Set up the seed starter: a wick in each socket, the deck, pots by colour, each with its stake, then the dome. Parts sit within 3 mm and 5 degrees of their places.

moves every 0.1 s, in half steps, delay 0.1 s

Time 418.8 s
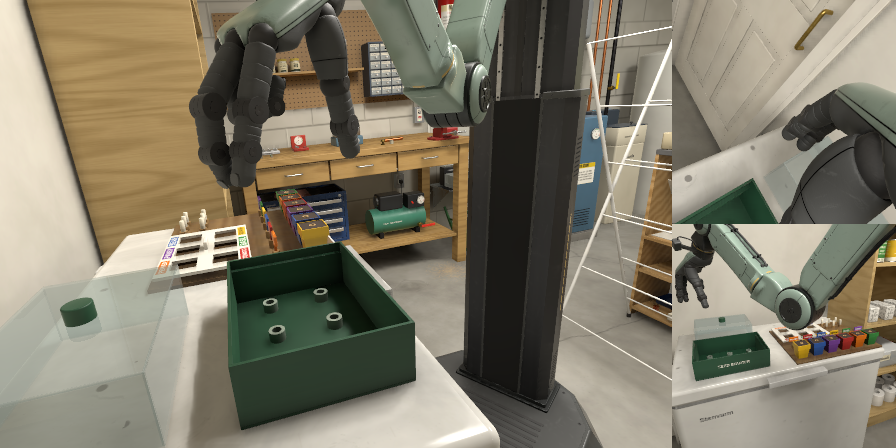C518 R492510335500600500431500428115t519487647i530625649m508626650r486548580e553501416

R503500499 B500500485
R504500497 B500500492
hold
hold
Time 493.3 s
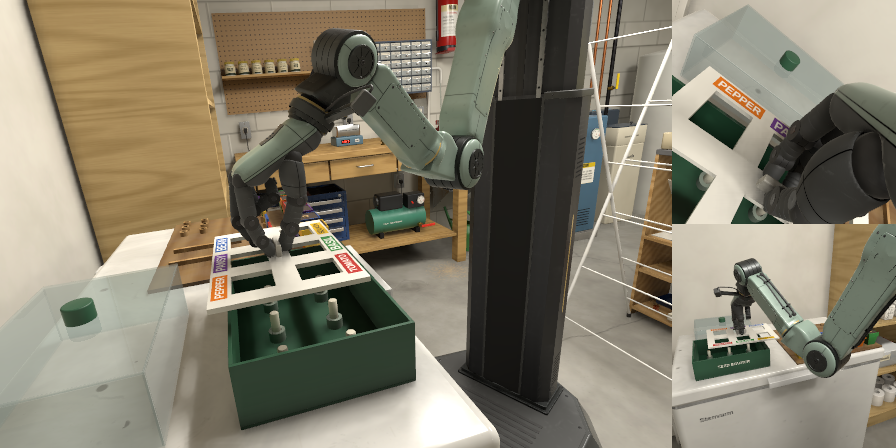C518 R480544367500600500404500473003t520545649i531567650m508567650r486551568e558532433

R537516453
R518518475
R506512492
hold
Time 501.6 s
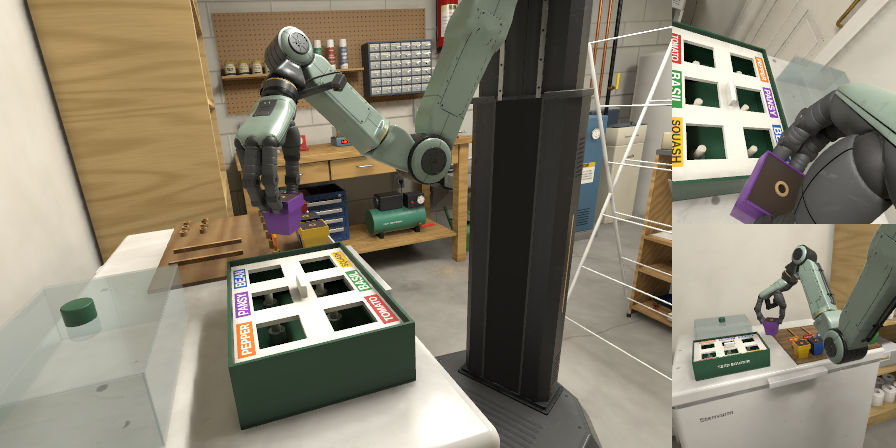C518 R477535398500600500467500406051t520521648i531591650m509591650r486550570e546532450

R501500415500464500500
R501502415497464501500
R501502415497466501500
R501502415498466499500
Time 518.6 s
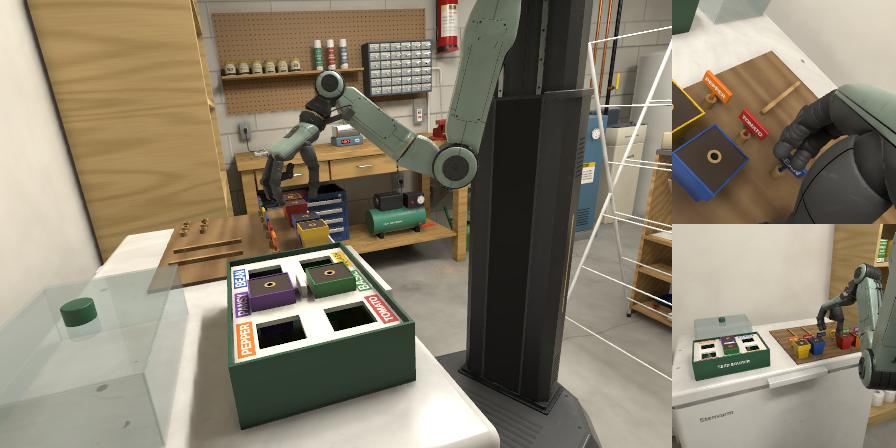C518 R474549464500600499412499453064t520515649i531597650m508598650r486549580e568539466

R481508581502530501500
R488510556503522499500
R492512532503512499500
R496508514502506501500
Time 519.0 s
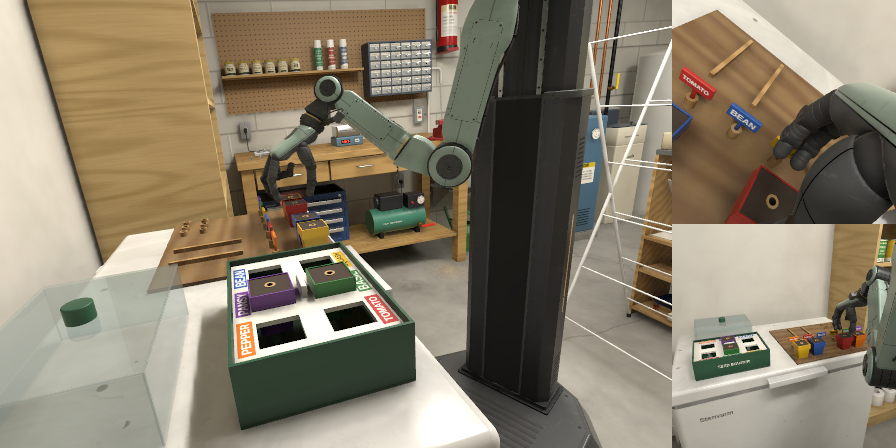C518 R471551479500600499404500471064t520515649i531597650m508598650r486549580e567539469

hold
hold
hold
R499522497t500504500i500496500m500496499
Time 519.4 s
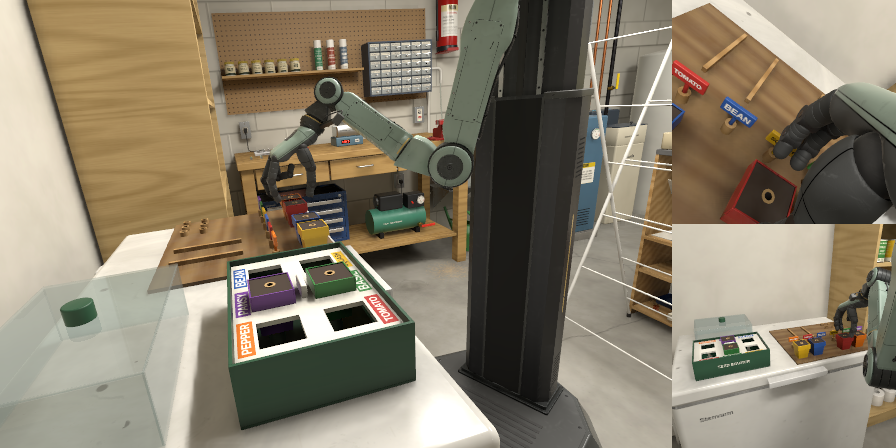C518 R471552480500600500404500473064t520515649i531597650m508598650r486549580e568539469

R501542498t500505500i500495500m500494499
R503532499t500505500i500495500m500495500
Rt499504500i500495500m500496500
Rt499504500i500495500m500496500
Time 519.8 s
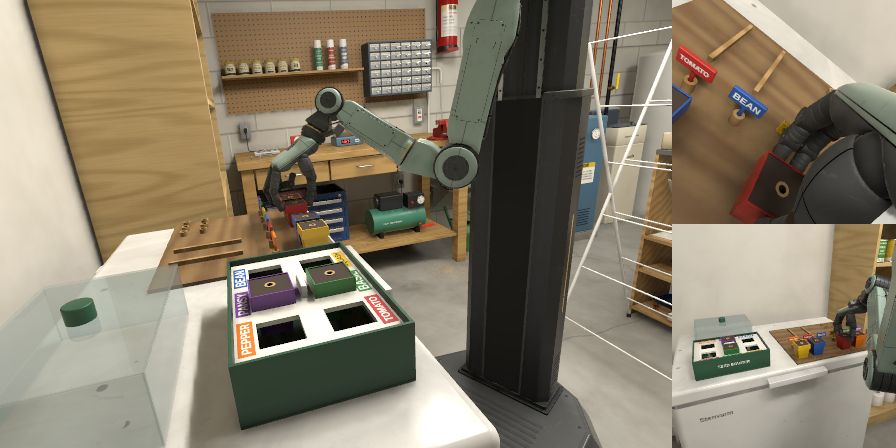C518 R471558480500600500404500473054t520519649i531592650m508592650r486549580e571540468

Rt500499500i499500500m500495500
Rt501503500i499499500m500499500
Rt501507499i499498499m500499499r500500496
R500494500
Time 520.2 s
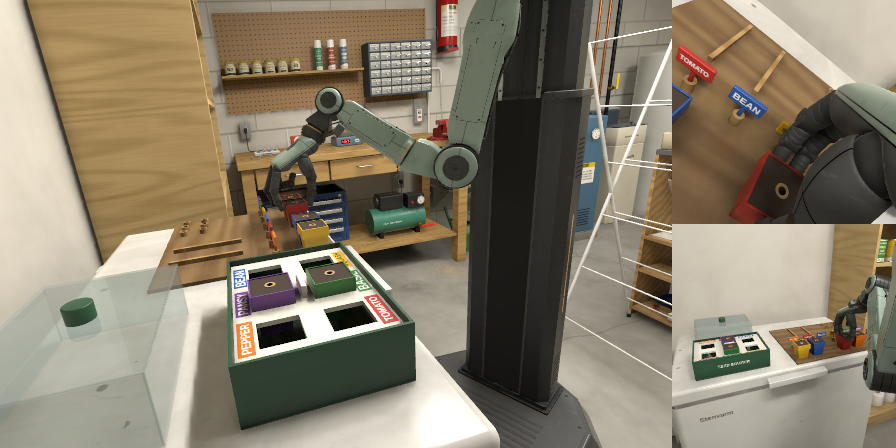C518 R471557480500600500404500473052t520519649i530591650m508591650r486549579e571540468

R498486499t500507499i500496499m500497499
R499468497i500496500r500500497
R502454490r500500497
R508444467r500501497
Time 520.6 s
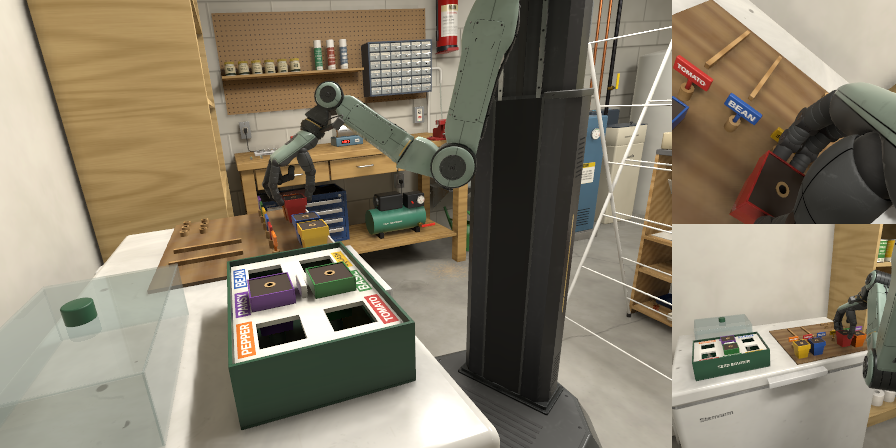C518 R471552480500600500404500473051t520520648i531591650m508591649r486549574e569539468

R513442442r500501497
R517450418
R522464402r500501497
R523478394
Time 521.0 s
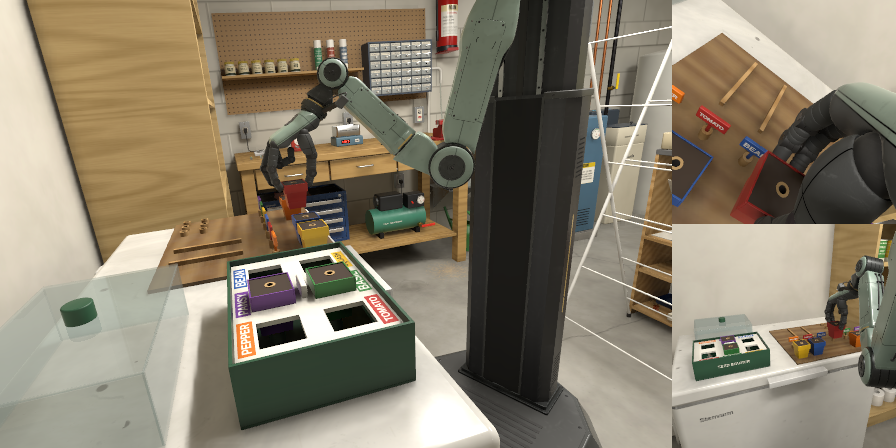C518 R474541465500600500404500473051t520520648i531591650m508591649r486550571e567539467

R523486394
R524490392
R524492392
R524492392
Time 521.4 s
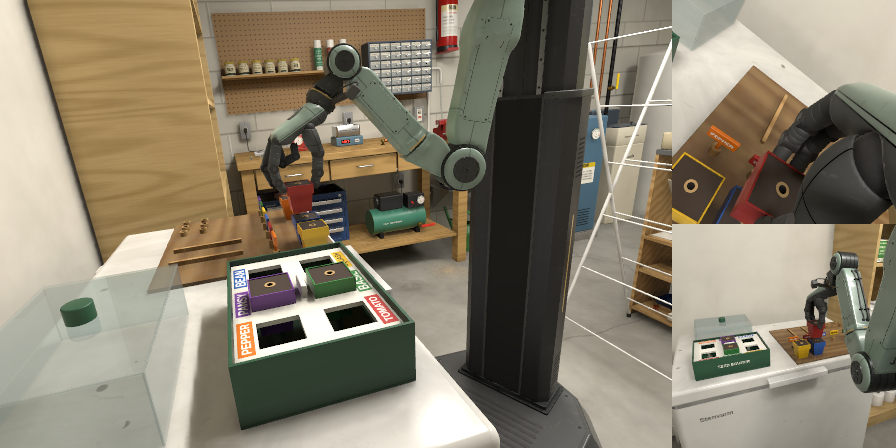C518 R479538442500600500404500473051t520520648i531591650m508591649r486551569e569540461

R522492392
R522494393
R523494394
R524494392
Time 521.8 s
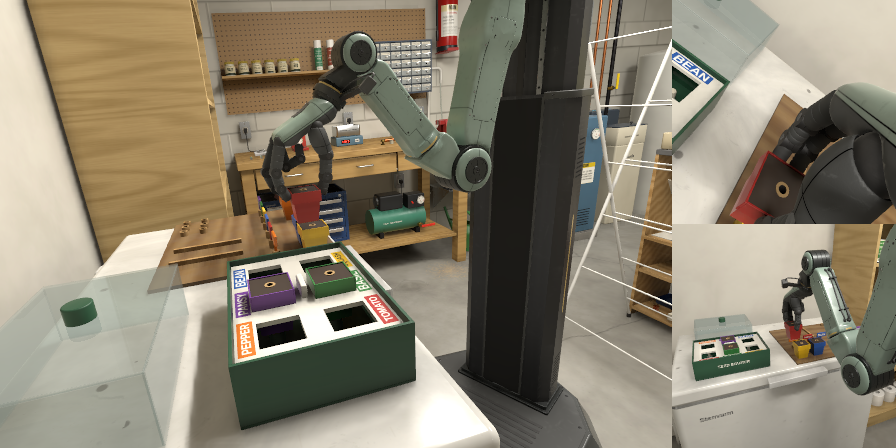C518 R485537418500600500404500473051t520520648i531591650m508591649r486551569e569539455

R524494392
R524494392
R523492394
R523492394
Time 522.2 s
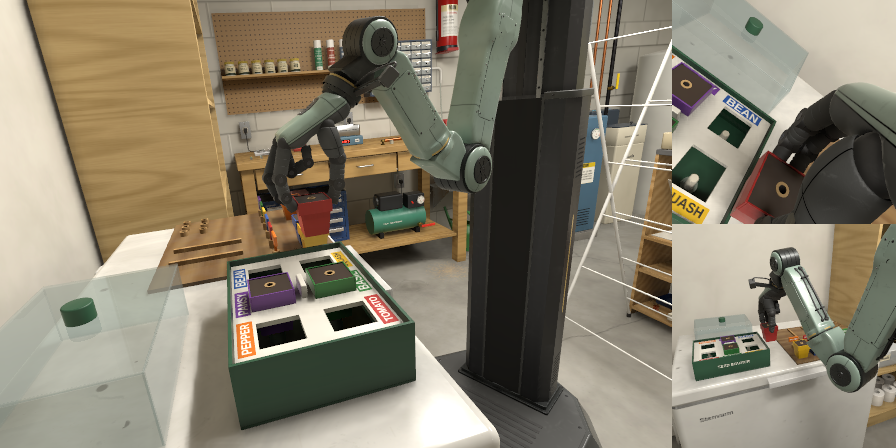C518 R490535394500600500404500473051t520520648i531590650m508591649r486551569e567538447

R524494392
R524496392
R524496392
R524498392
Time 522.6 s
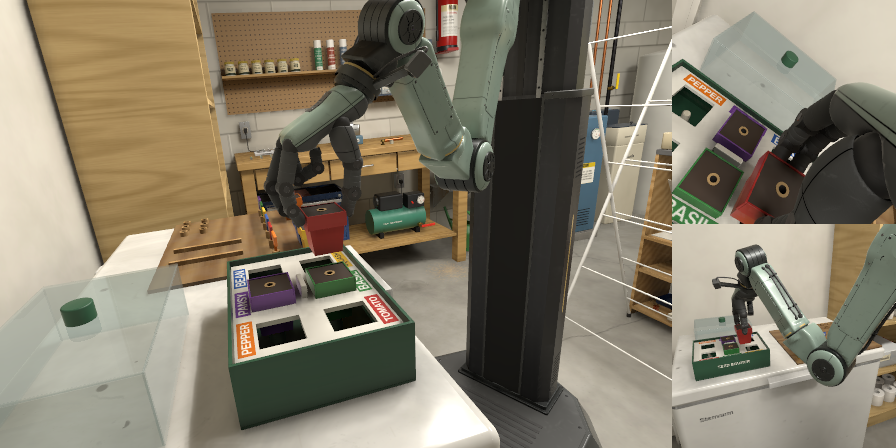C518 R495534371500600500404500473051t520520648i531590650m508591649r486551569e564535435

R523504394
R522512402
R519518414
R513526442
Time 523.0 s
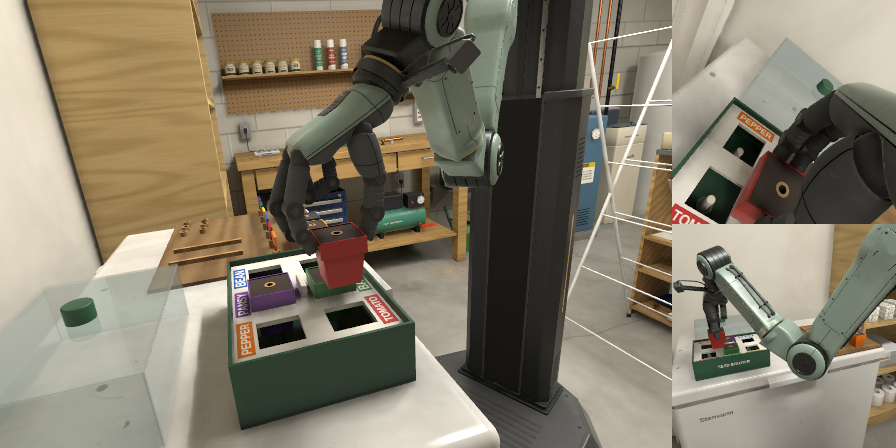C518 R500536348500600501404500473051t520520648i531590650m508591649r486551569e563530422

R506528472
R501520492
hold
hold
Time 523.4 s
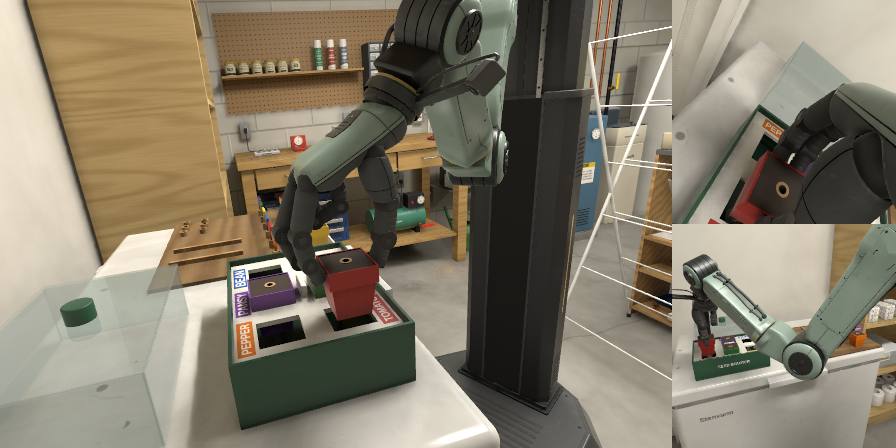C518 R502541342500600500404500473051t520520648i531590650m508591649r486551569e564529419

hold
R499502502498500499500
R497504501498502499500
R497510501497502501500
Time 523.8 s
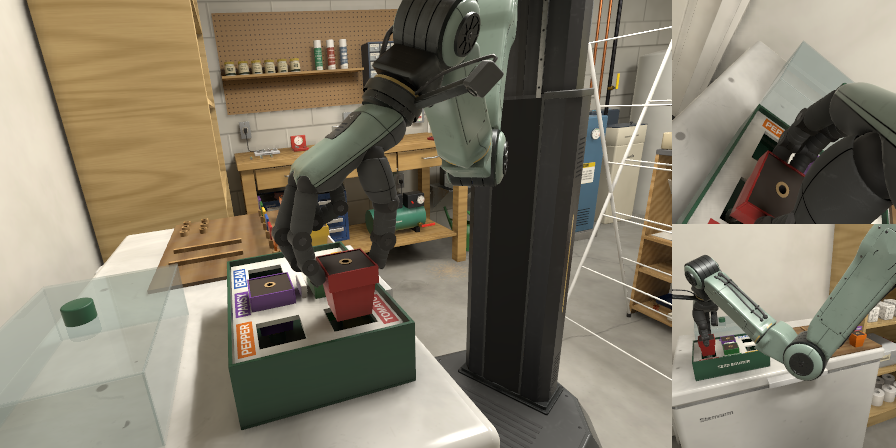C518 R502541342500600499404500473051t520520648i531590650m508591649r486551569e564529419

R500518500
R502528501
R500532500
R500530500
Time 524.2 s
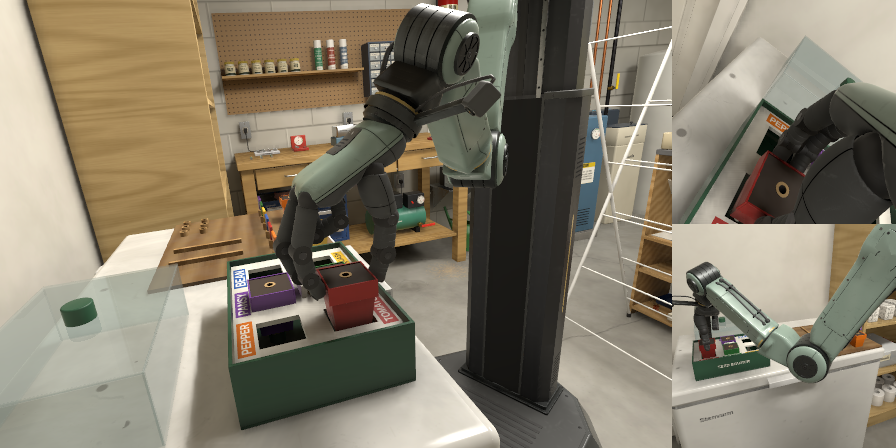C518 R501546342500600498404499473051t520520648i531590650m508591649r486551569e565530421

R500526500
R500522500
R500520500
R500512500
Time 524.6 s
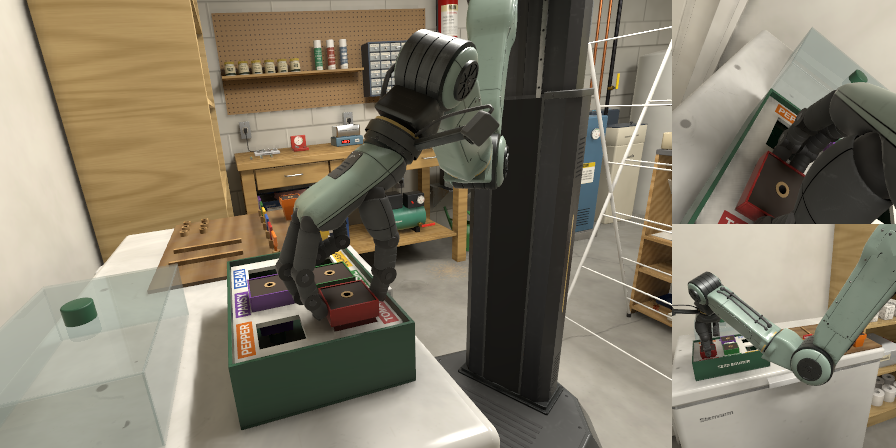C518 R501552342500600498404499473051t520520648i531590650m508591649r486551569e566531423

hold
hold
R500502500t501505500i500497500m500498500
Rt500502500i500499500m500499500
Rt500499500i500501500m500501500
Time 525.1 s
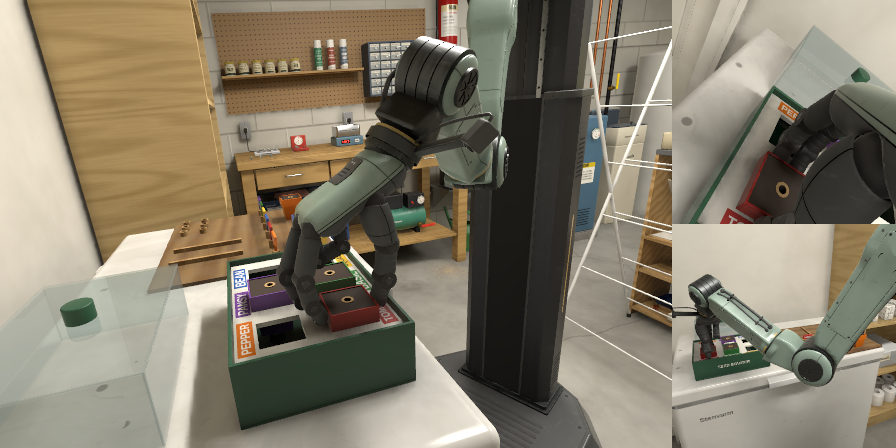C518 R501553342500600498404499473051t520520648i531590650m508591650r486551569e567532424

hold
Rt500499500i500501500m500501500
R500498500t500499500i500501500m500501500
R502482501t500497500i500503500m500503500
R500466504t500496500i500506500m500505500r500499503
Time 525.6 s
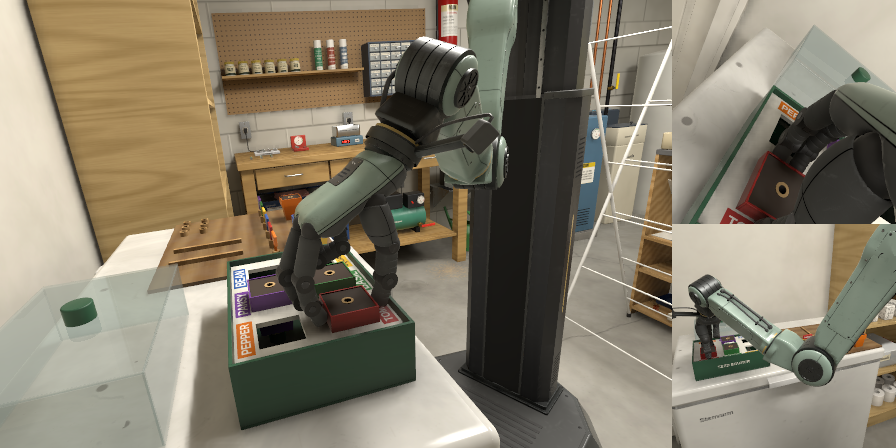C518 R501553342500600498404499473055t519518649i531592650m508593650r486551569e567532424

R496468523i500505500r500499506
R491476544r500498507
R487486573501500498500r500499506
R482494593r500499504
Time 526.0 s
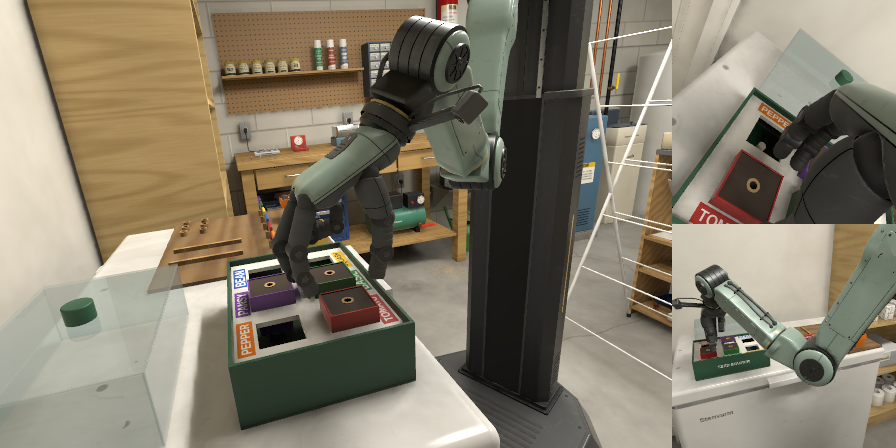C518 R500546349500600498404499473063t519515649i531598650m508597650r486549576e566532425

R480500603r500500503
R481502606502500501500
R481504606
R481504606
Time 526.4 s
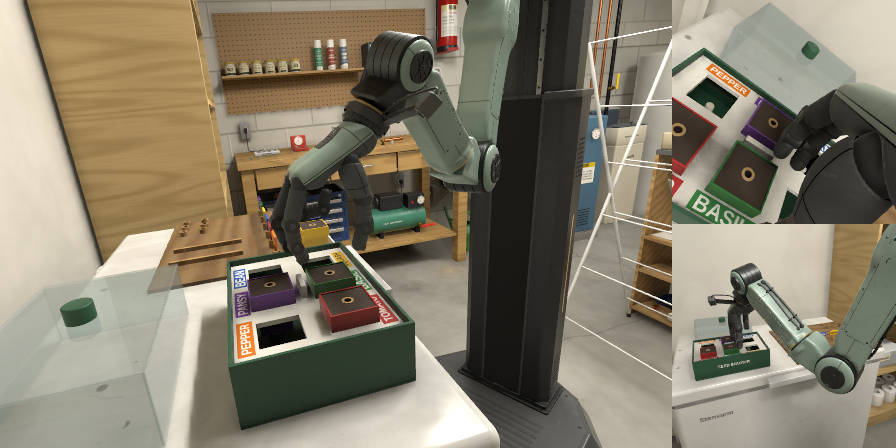C518 R496546372500600498404499473064t519514649i531598650m508597650r486548579e569537438

R481506606
R480506607503500499500
R481506606
R479508605
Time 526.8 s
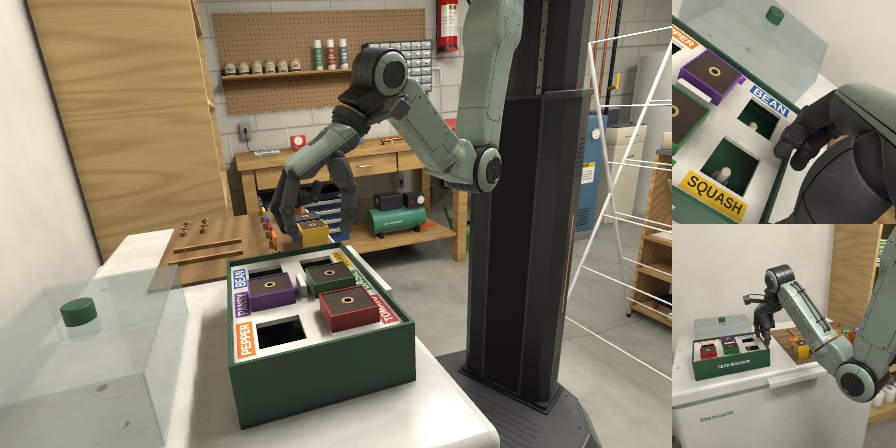C518 R492547395500600499404500473064t519514649i531598650m508597650r486548580e574540451

R479508605502500501500
R482508604
R482508597
R485510587
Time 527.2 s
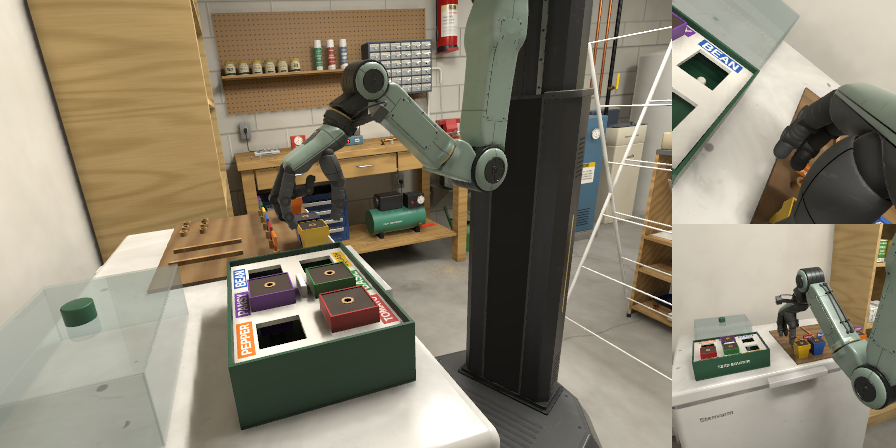C518 R488549418500600499404500473064t519514649i531598650m508597650r486548580e579541459

R488512560
R494514532
R497510512
R498504504502500501500
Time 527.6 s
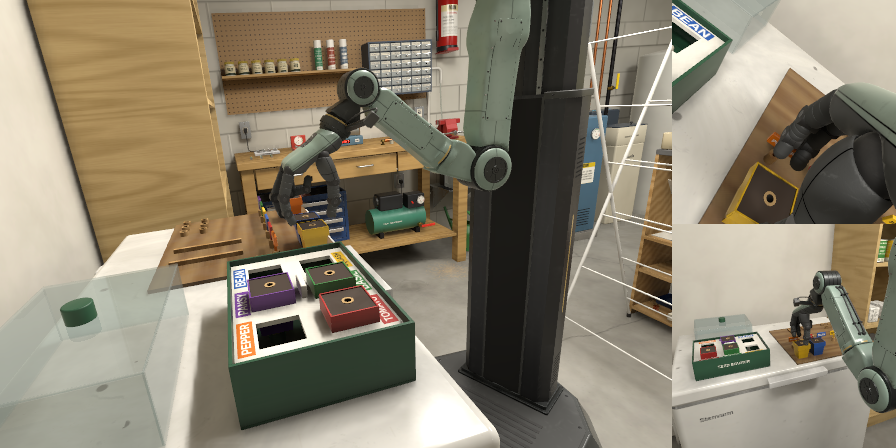C518 R485552430500600499404500473064t519514649i531598650m508597650r486548580e583541461

R500500500
hold
hold
hold
R500522500t500504500i500496500m500497500
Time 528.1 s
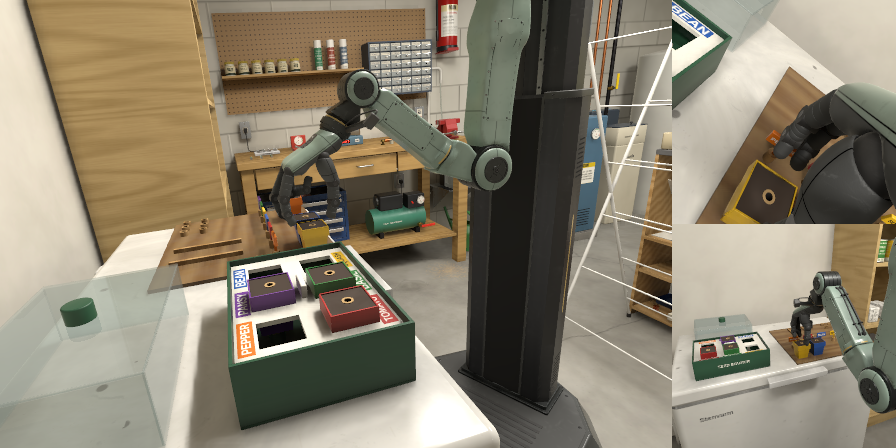C518 R485552430500600500404500473064t519514649i531598650m508597650r486548580e583541461

R500540500t500505500i500495500m500495500
R502530501t500505500i500495500m500495500
R502510501t500504500i500495500m500495500
Rt500504500i500495500m500495500
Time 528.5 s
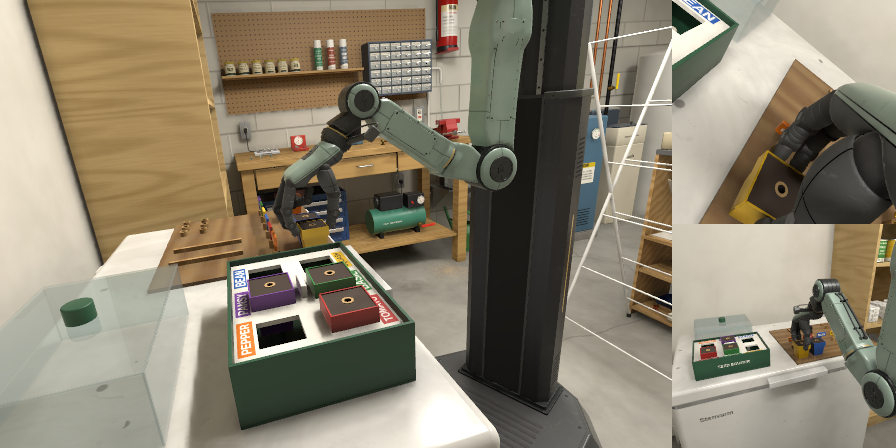C518 R485557430500600500404500473054t520519649i531592650m508592650r486548580e586541462

Rt500499500i500499500m501500500
Rt500503500i500499500m500499500r500500499
Rt500507499i500498499m500498499r500500496
R500494500
R501486498t501507499i499496499m500496499r500500496
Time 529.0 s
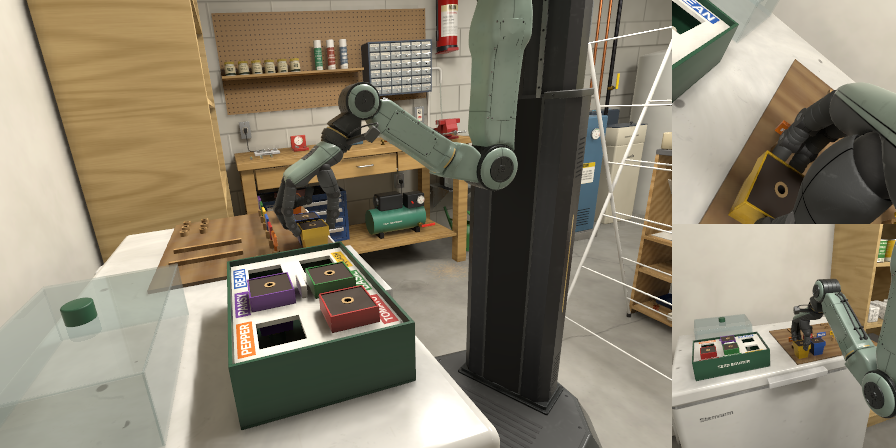C518 R485557430500600500404500473052t519520649i531591650m508591650r486548578e587541462

R500472496r500500497
R500458491r500500497
R502448472i500496500r500501497
R505444450
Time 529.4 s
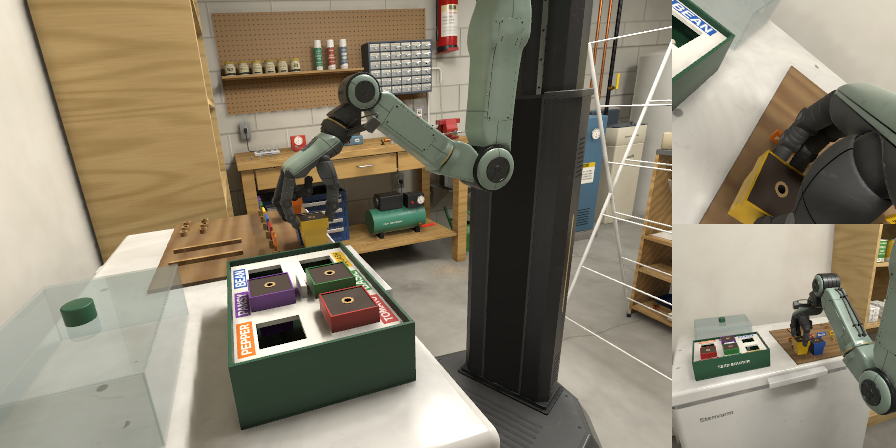C518 R486552429499600500404499473051t520520648i530591650m508591650r486548573e583541461

R507450426r500501498
R510460410
R511470402r500501498
R509476401
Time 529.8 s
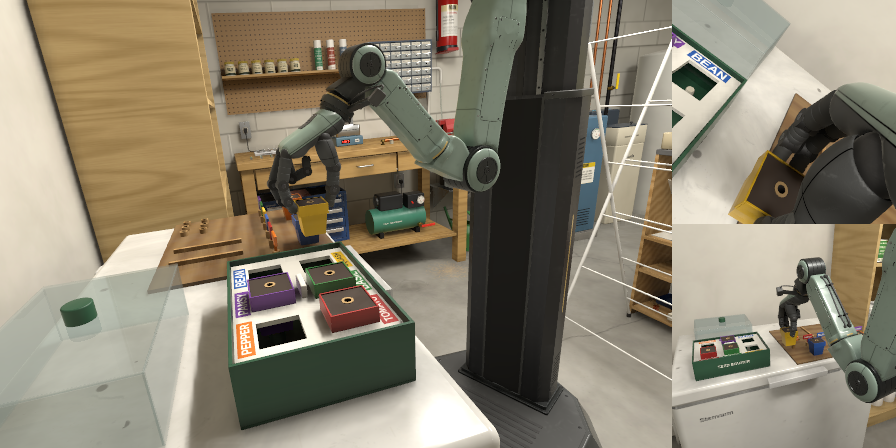C518 R487541414499600500404499473051t520520648i531590650m508590650r486550571e574540455

R509482401
R509488401
R510498410
R509506425
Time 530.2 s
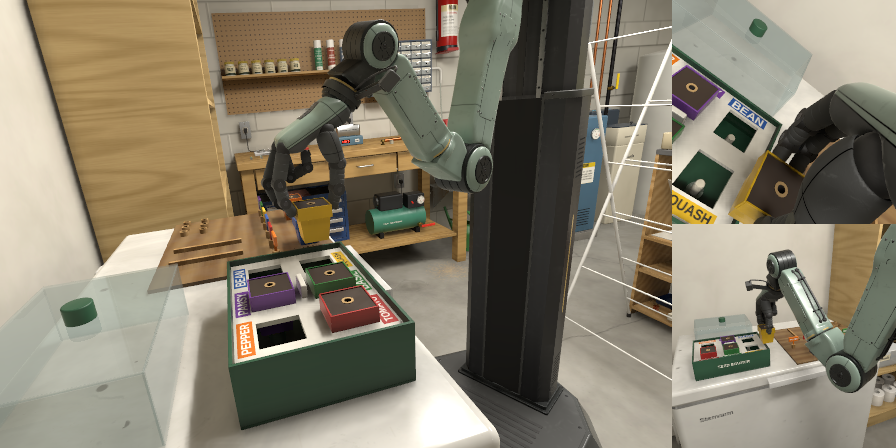C518 R489537392500600500404500473051t520520648i531590650m508590650r486551569e566538445

R505516454
R501522478
R501516494
hold
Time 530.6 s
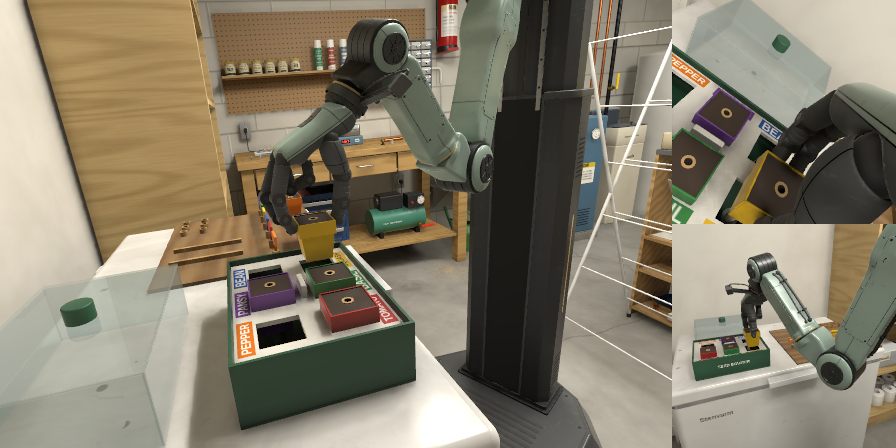C518 R490540381500600500404500473051t520520648i531590650m508590650r486551569e566537441

hold
R500510500
R497520501500498500500
R499530502
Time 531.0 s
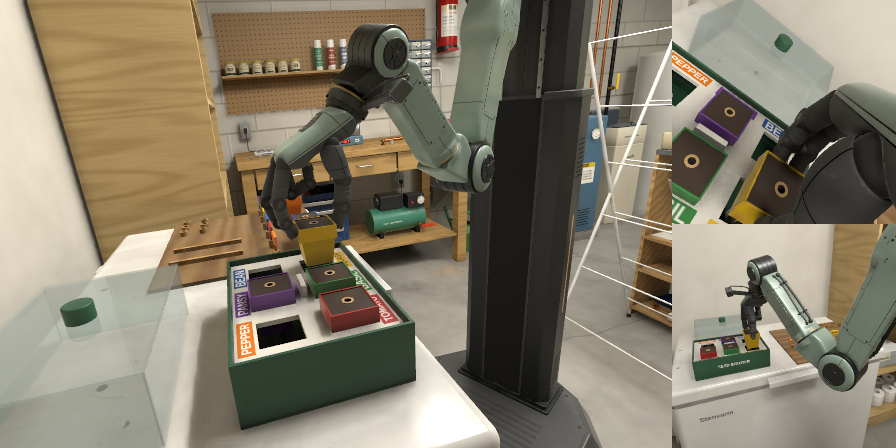C518 R491542380500600500404500473051t520520648i531590650m508590650r486551569e567537441

R499534502
R500532500
R500524500
R502522501
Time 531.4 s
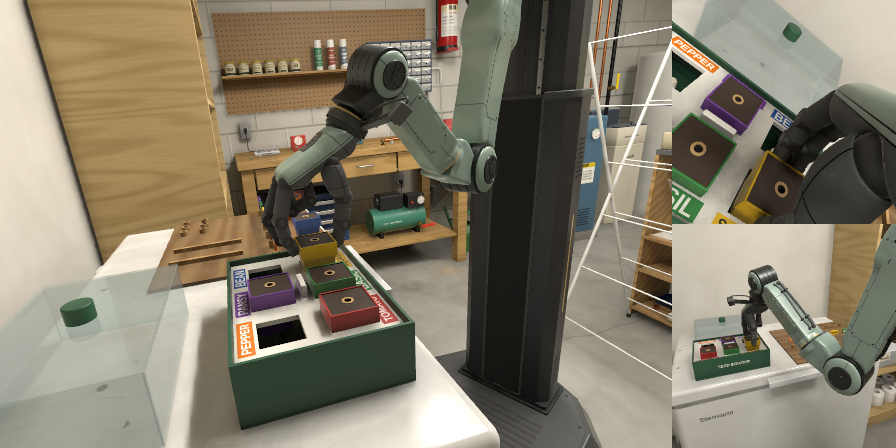C518 R490549381500600500404500472051t520520648i531590650m508590650r486551569e569538444

R502520501
R500512500
hold
R500500500
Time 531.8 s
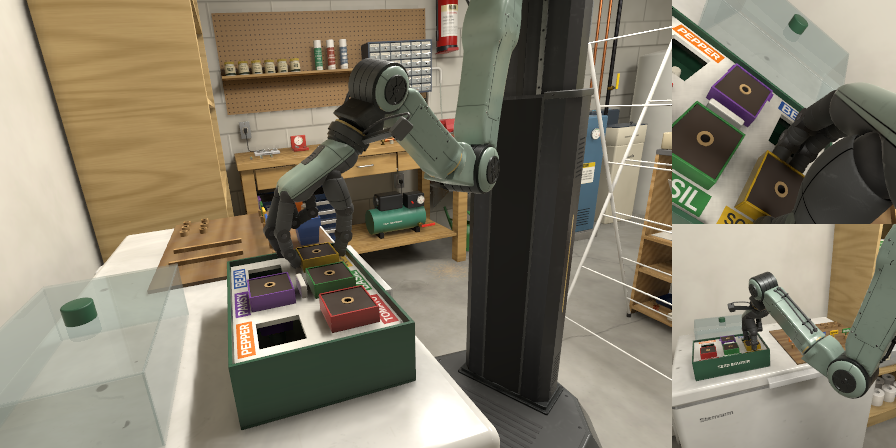C518 R490553381500600500404500472051t520520648i531590650m508590650r486551569e571539446

hold
Rt500505500i500498500m500498500
R500500500t500502500i500499500m500499500
R500502500t500499500i500501500m500501500
hold
Rt500499500i500501500m500501500
Rt500499500i500501500m500501500
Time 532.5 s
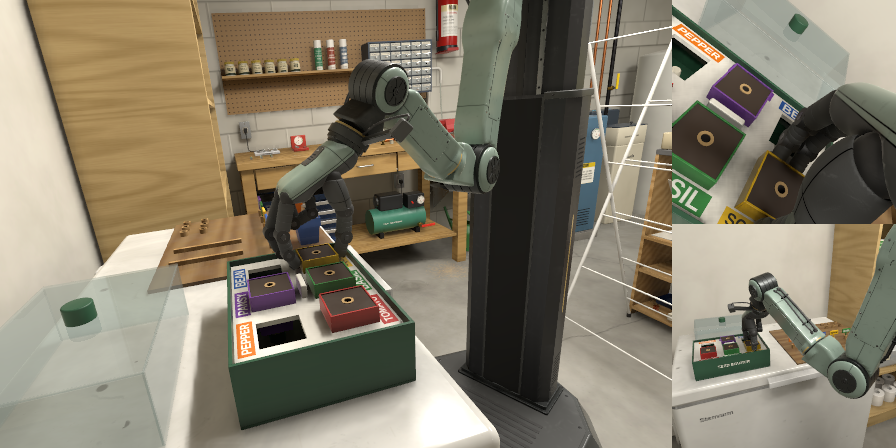C518 R490553381500600500404500472054t520518649i531592650m508592650r486551569e571539446

R500498500t500497500i500503500m500503500
R500482500t500495500i500506500m500505500r500499503
R499468502t500497500r500499506
R496468518m500503500r500499507
R492478538r500499506
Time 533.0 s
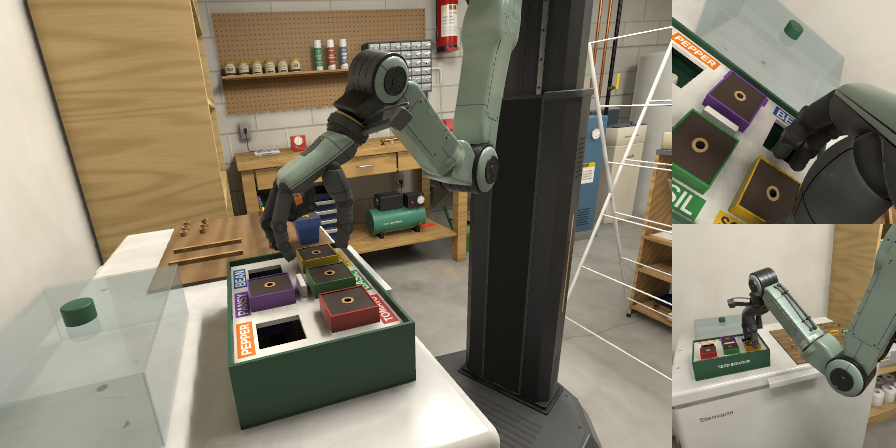C518 R490549381500600500404500472063t520515649i531597650m509597650r486549574e570538445

R487488564r500499504
R482492588
R479496600r500500502
R478500602
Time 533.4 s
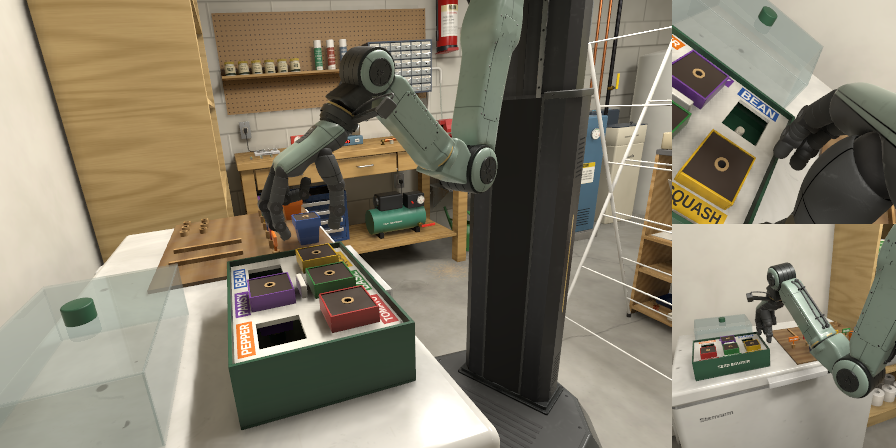C518 R487546397500600499404500472064t520514649i531598650m509598650r486548579e571539450

R479504600
R479504600
R479504600
R478502602
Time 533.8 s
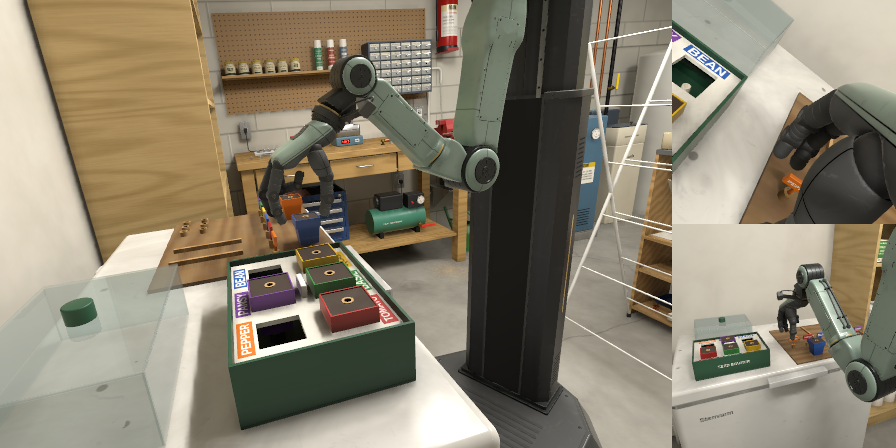C518 R482546419500600499404500472064t520514649i531598650m509598650r486548580e574540457

R478504602
R478504602
R479504600
R479504600
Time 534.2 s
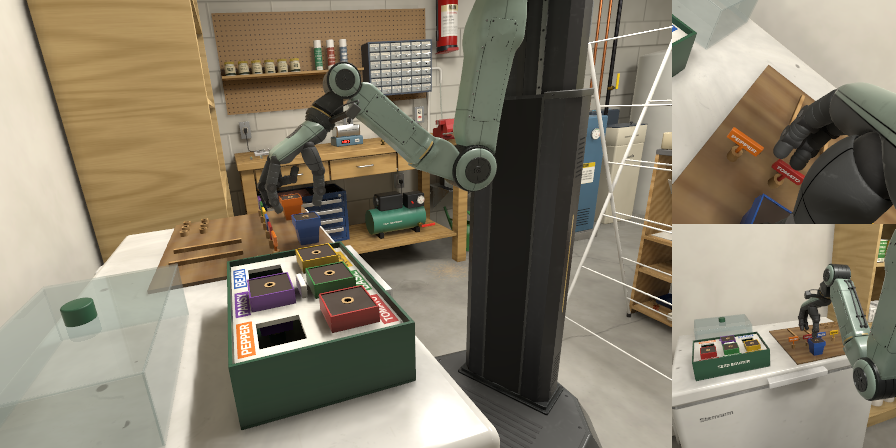C518 R477547442500600499404500472064t520514649i531598650m509598650r486548580e575540461

R479504600
R478504602
R478504602
R481504601503502499500
